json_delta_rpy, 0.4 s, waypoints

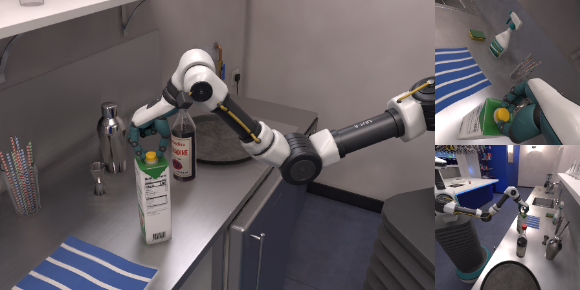R 640 -339 241, 0 0 -100, 95 -31 0, 19, tips 14 29 124, 24 63 125, 7 63 125, -10 40 59, -21 40 53. Camera 763 513 746, -28 -83 -49, -95 30 2

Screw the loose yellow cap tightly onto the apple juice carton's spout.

{"arm": {"position": {"x": 0.0, "y": -0.8, "z": -0.6}, "rotation": {"roll": -0.4, "pitch": 0.4, "yaw": -46.7}, "grip": 0.05, "thumb": {"thumb_x": 2.6, "thumb_y": 17.0, "thumb_z": -5.0}, "index": {"index_x": -1.6, "index_y": -8.8, "index_z": -2.9}, "middle": {"middle_x": -1.2, "middle_y": -7.8, "middle_z": -2.8}, "ring": {"ring_x": -0.1, "ring_y": 0.5, "ring_z": -1.4}, "little": {"little_x": -0.1, "little_y": 1.4, "little_z": -1.8}}}
